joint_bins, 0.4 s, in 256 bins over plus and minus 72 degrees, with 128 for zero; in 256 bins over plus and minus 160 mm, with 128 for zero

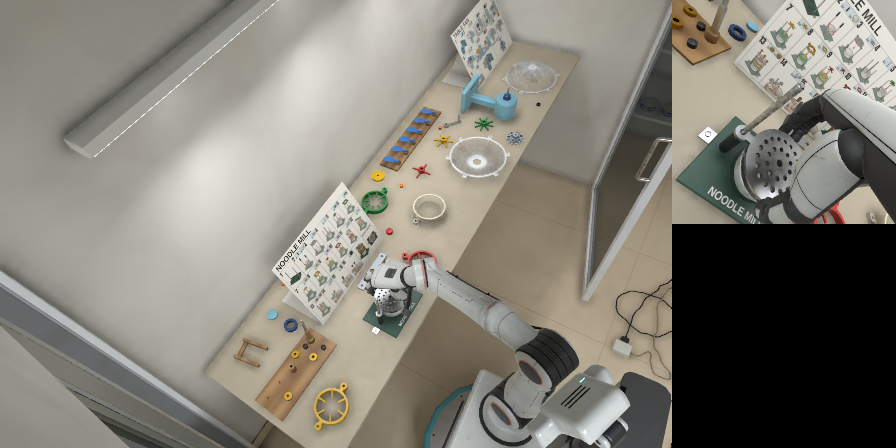R joints 24 -8 125 13 34 -52, 533 -153 83, 0 -11 -99, 100 3 0, 101, tips 22 5 177, 34 127 178, 9 128 178, -14 61 79, -31 60 72. Torso joints 408. Base. Camera 116 464 1527, 41 -44 -80, -85 -51 -16

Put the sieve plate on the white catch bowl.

128 128 128 129 127 128 195 127 112 128 128 137 127 128 136 128 128 128 128 128 128 128 128 128 128 128
